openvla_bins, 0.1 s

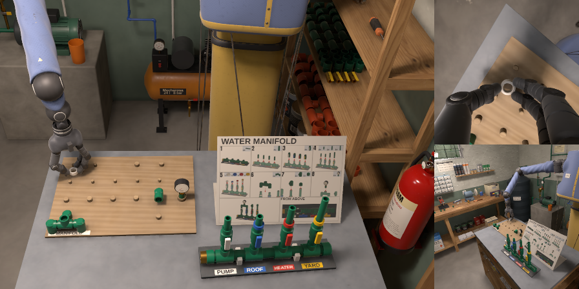R -511 85 1685, -4 73 68, 82 -37 44, 20, tips 0 -22 176, 15 21 177, -15 21 178. Base. Camera 2092, 5 -73 -68

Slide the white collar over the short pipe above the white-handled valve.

128 124 124 128 128 128 8 128 127 128 128 129 128 128 128 128 128 128 128
